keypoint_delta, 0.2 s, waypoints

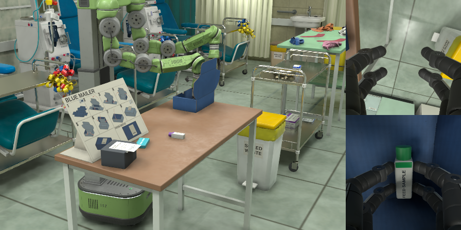R 167 765 2556, 12 97 20, 49 -23 84, 23, tips 19 -18 147, 18 21 147, -18 20 146, -18 -19 147. L 267 656 2786, 3 99 -12, 34 11 93, 49, tips 18 33 146, 18 -33 146, -18 -33 147, -18 33 146. Base. Camera 794, 0 32 95, 100 0 0

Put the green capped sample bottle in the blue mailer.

R500466499496502495503499506t500494500i500505500m500505500r500494500 L500500500500500500500500500t500500500i500500499m500500500r500500500 B500500500
